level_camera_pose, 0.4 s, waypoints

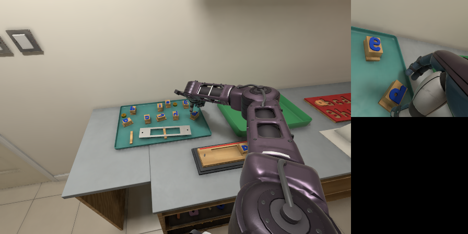R 101 502 602, -6 100 4, 55 0 84, 54, tips 12 6 105, 20 73 105, 5 73 105, -8 34 55, -18 33 50. Base. Head -37 43. Camera 577, 0 68 73, 100 0 0
R525625401494600504555500584054t500500500i500500500m500500500r500500500l500500500 B500500500 E500500

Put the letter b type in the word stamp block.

R527632403495600504560500580054t500499500i501500500r500499499l500500499
